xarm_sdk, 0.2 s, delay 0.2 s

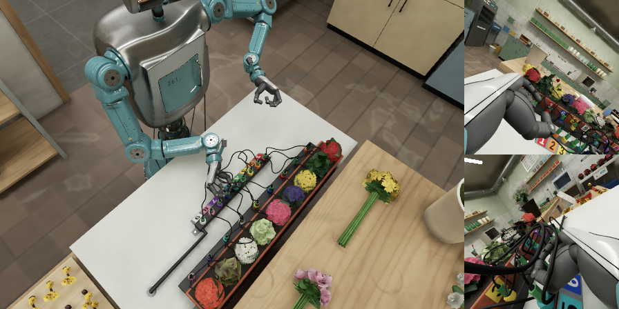R 547 -168 921, 98 0 -20, 0 -100 0, 0, tips 20 38 105, 19 52 108, 6 44 69. L 425 172 1029, 45 -87 -20, -89 -46 0, 16, tips 18 -25 106, 17 -69 107, 6 -44 74. Base. Camera 790 -507 1945, -30 40 -87, 74 67 5
right.set_servo_cartesian([546.7, -168.1, 921.5, -179.8, -78.2, 0.0])
right.set_gripper_position(0)
right.move_thumb(19.6, 37.7, 104.9)
right.move_index(19.3, 52.2, 107.5)
right.move_middle(6.5, 44.0, 69.2)
left.set_servo_cartesian([424.9, 172.1, 1029.3, 179.9, -78.5, -62.4])
left.set_gripper_position(142)
left.move_thumb(17.5, -25.2, 105.9)
left.move_index(17.1, -68.8, 107.4)
left.move_middle(6.5, -43.8, 74.3)
base.move(0.0, 0.0, 0.0)

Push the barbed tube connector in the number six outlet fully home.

right.set_servo_cartesian([543.7, -168.4, 903.2, -180.1, -77.0, 0.5])
right.move_thumb(21.8, 61.3, 89.0)
right.move_index(24.6, 30.0, 89.3)
right.move_middle(6.5, 44.0, 64.0)
left.set_servo_cartesian([426.5, 171.6, 1028.8, 179.5, -78.4, -62.0])
left.set_gripper_position(144)
left.move_thumb(17.5, -24.9, 105.8)
left.move_index(16.7, -69.4, 107.2)
left.move_middle(6.5, -44.1, 74.5)
base.move(-0.1, -0.1, 0.0)
